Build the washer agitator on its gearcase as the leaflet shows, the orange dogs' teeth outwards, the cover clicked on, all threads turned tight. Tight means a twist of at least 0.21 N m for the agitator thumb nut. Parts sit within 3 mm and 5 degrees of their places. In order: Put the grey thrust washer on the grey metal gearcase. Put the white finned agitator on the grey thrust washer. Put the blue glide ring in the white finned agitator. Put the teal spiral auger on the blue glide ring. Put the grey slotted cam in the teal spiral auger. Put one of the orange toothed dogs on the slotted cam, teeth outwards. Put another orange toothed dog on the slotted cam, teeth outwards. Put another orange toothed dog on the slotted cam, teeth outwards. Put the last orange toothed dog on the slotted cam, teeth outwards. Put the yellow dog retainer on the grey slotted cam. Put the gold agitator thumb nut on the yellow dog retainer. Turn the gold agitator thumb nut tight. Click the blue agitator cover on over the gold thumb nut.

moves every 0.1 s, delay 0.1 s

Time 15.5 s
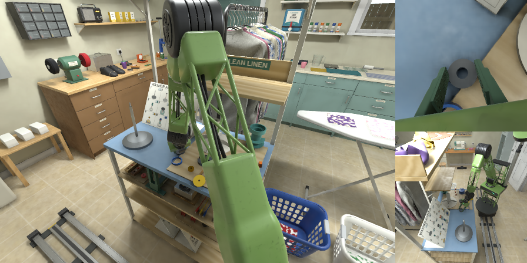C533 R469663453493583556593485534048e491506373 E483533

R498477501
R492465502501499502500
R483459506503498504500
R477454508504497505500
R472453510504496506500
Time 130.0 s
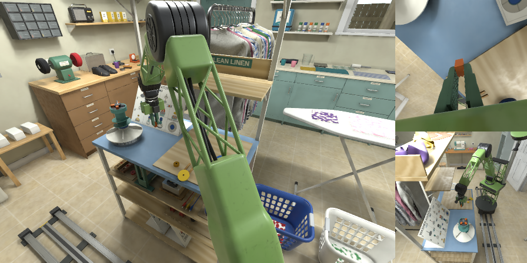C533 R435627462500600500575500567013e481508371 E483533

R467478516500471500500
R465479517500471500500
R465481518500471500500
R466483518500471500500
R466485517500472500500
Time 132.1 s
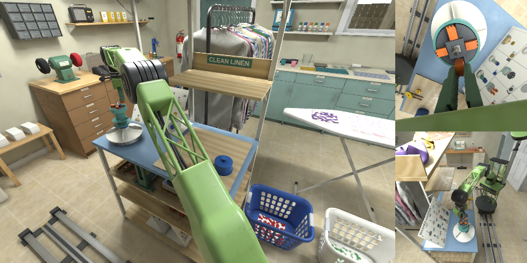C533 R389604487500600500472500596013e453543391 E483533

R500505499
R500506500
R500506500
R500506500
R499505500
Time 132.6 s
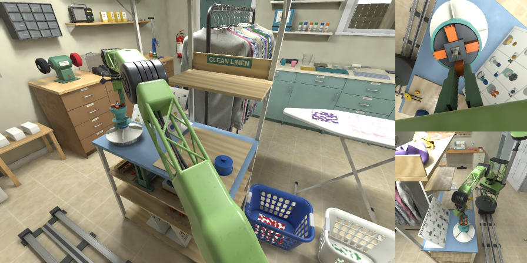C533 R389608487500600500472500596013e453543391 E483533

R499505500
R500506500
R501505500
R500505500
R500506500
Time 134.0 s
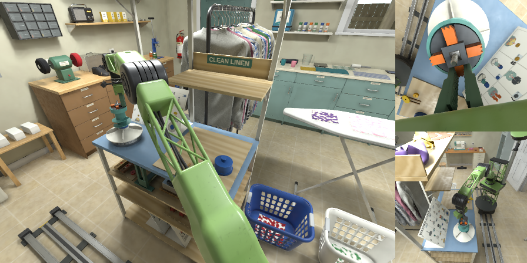C533 R389612487500600500472500596013e452543391 E483533

hold
hold
hold
R501495500
R501485500
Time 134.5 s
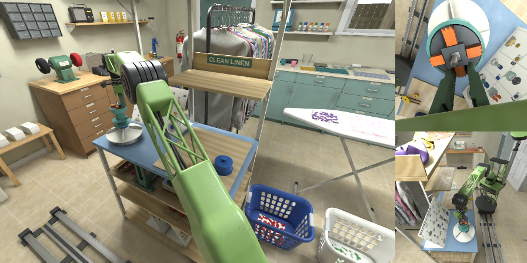C533 R389612487500600500472500596023e452543391 E483533

R505478496500501500503
R515477488500502500500
R526480479500504500504
R535489472500505500500
R538498468500506500504
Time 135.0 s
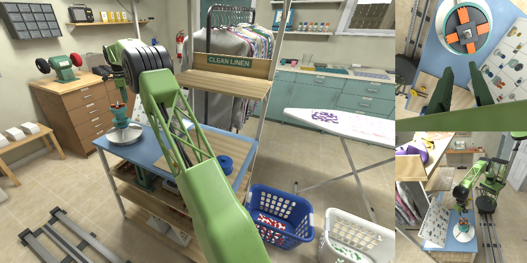C533 R397602480500600500476500597030e458532385 E483533

R540503465500507500500
R540507465500507500503
R540511466499506500500
R539514465499507500506
R537517465499510499500
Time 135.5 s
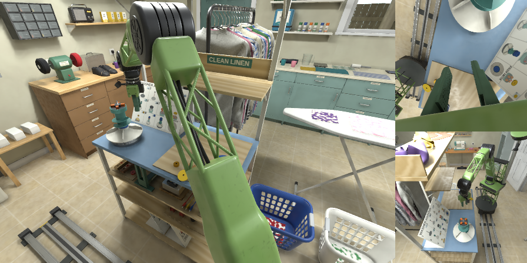C533 R419606461499600500489500599039e474508368 E483533

R536519466500512499506
R535522467500513500500
R534524466499513500505
R533526467499512499500
R532528468500511499504
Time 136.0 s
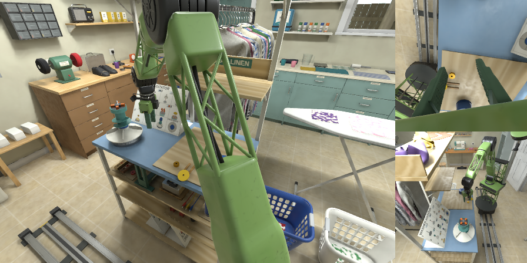C533 R438618442499600500512500599054e485496356 E483533

R532528468500511500500
R532529468499511500506
R532530468499511500500
R531530468500512500508
R531529468500512499500
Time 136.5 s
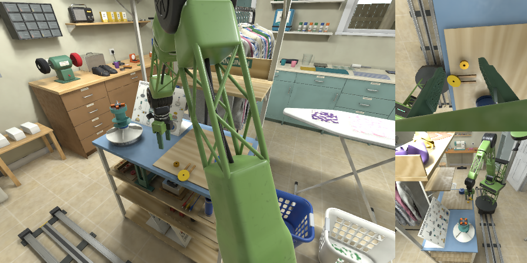C533 R456635424499600500533500594066e492491351 E483533

R531529468500510499500
R532529468499506500500
R530526470
R525521475500501500500
R517515482500502499500
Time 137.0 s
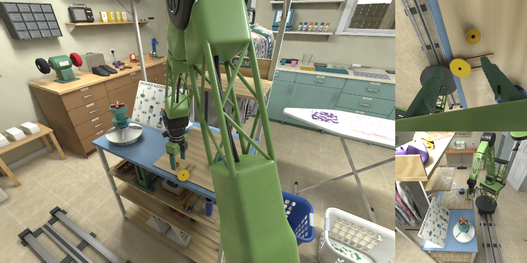C533 R473650407499600500545500589072e497489350 E483533

R509508491
R503503497
hold
hold
hold
R500502499502500499500
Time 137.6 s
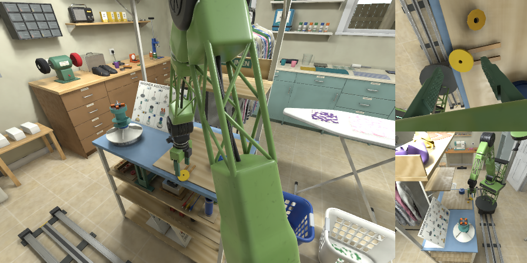C533 R477654403500600500547500589072e498489351 E483533

R500504498505500497500
R500504498507500495500
R501503499508500495500
R501504499508500495500
R501504499508500496500
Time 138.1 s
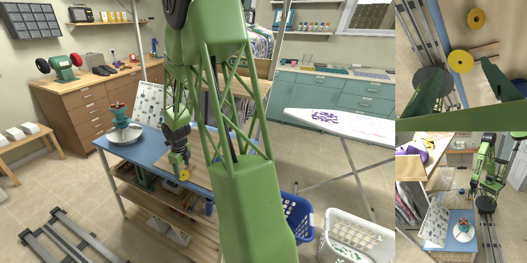C533 R477655403506599509546489588072e495489349 E483533

R500503499507500496500
R500502499507500496500
R500504500507500496500
R501508500506500496500
R501511501505500497493
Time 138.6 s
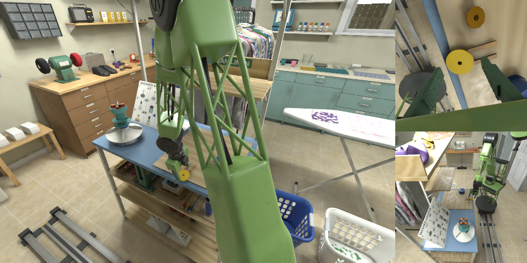C533 R477657402514596523545473585072e490490348 E483533

R501513503
R502512502
R501507501
R500502500
hold
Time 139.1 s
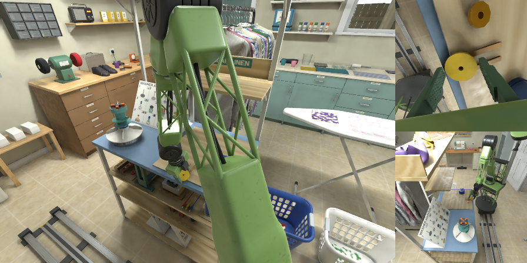C533 R478663403516595527544469584065e486494353 E483533

R500500501501500500460
R500500500501500500460
R500500500500500500460
R500500500500500500460
R500500500500500500490
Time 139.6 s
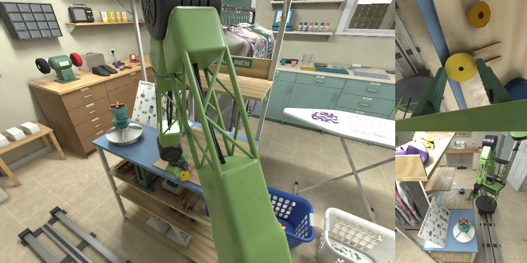C533 R478663403516595528544468584055e486494353 E483533

R500500500500500500490
R500500500500500500490
hold
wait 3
R500490501
R498479502
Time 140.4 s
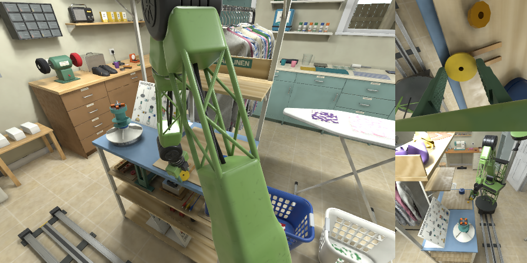C533 R478663403516595528544468584055e487493351 E483533

R492474505
R486476511499500501500
R482475516498500501500
R477473521498500501500
R471472526498501501500
